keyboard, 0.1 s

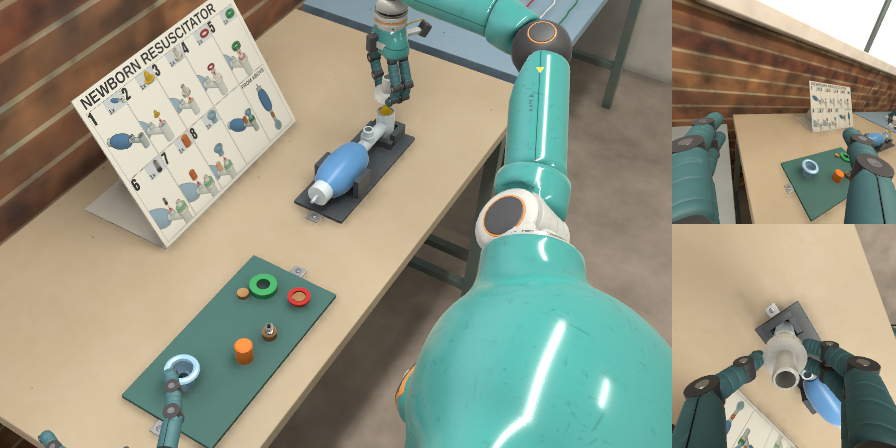R 106 975 1330, 1 100 1, 47 0 -88, 39, tips 0 -29 145, 12 28 147, -12 28 146. L -247 846 533, -50 7 86, 85 -15 51, 126, tips 0 75 145, 12 -74 147, -12 -74 147. Base. Camera 1919, 1 71 70, 100 -1 0

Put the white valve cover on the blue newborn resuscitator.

R> f5 x15
